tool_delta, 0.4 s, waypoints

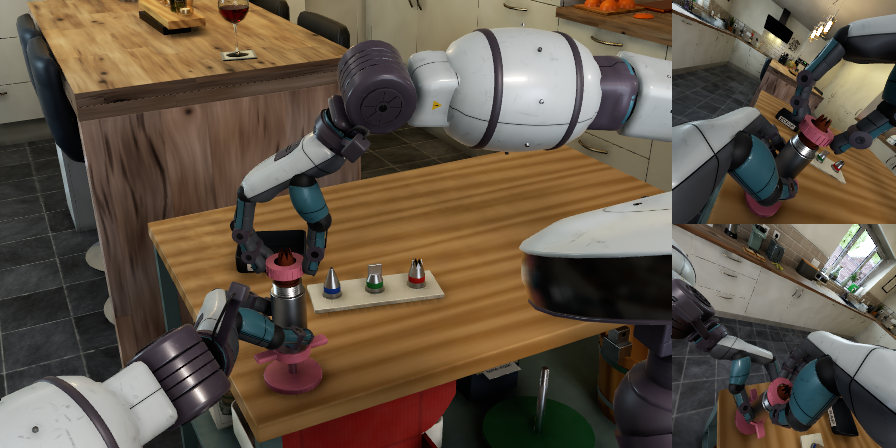R -80 463 854, 0 100 0, -97 0 24, 42, tips 22 23 153, 30 86 154, 6 85 154. L -82 563 852, 70 47 54, 61 0 -79, 39, tips 22 -26 153, 30 -85 155, 5 -85 154. Camera 647, -1 44 90, 100 3 0

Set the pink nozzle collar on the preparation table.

R486484452500500510485t501517497i499489498m500494498 L500500500500500500485t503468491i500520494m500511496
